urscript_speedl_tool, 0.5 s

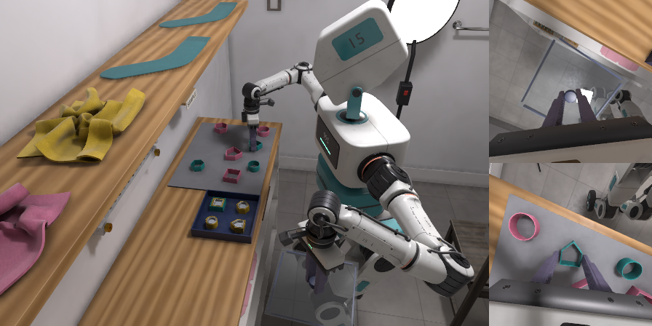R 8 953 1409, 1 100 0, 6 0 -100, 59. L 151 817 576, 1 100 0, -41 0 91, 29. Base. Camera 985, -2 60 80, 100 3 0

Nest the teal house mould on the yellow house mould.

speedl(in_tool([0.001, 0.000, 0.004, 0.00, 0.00, 0.00]), a=5) # right
rq_move(162) # right
speedl(in_tool([0.000, 0.000, 0.000, 0.00, 0.00, 0.00]), a=5) # left
rq_move(217) # left
set_base([0.000, 0.000, 0.000])
